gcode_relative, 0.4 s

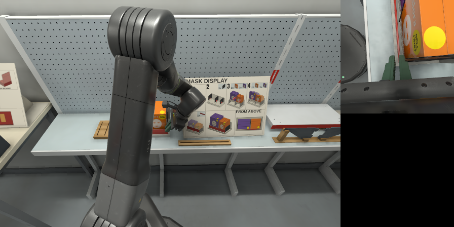R 335 -353 69, 37 32 -87, 81 -57 14, 8. Base. Head -36 42. Camera -102 -51 653, 60 -43 -67, -59 -81 0

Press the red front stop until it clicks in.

G91 G1 X-5.0 Y1.5 Z5.1 A0.0 B0.0 C0.0 S8.9
